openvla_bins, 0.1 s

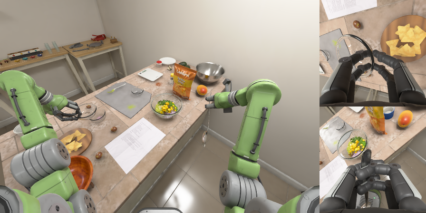R 246 -13 615, -30 11 95, 95 2 30, 0, tips 19 16 125, 18 -15 94, -18 -20 97, -18 9 125. L -444 48 632, 23 52 82, -73 65 -20, 0, tips 19 6 146, 18 -10 145, -18 -10 145, -18 4 146. Base. Head 0 45. Camera 644, 0 -71 -70

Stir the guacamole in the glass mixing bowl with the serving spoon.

128 128 128 128 128 128 0 128 128 128 128 128 128 128 128 128 128 128 128 128 128 128 128 128 128 0 128 128 128 128 128 128 128 128 128 128 128 128 135 122 128 128 128
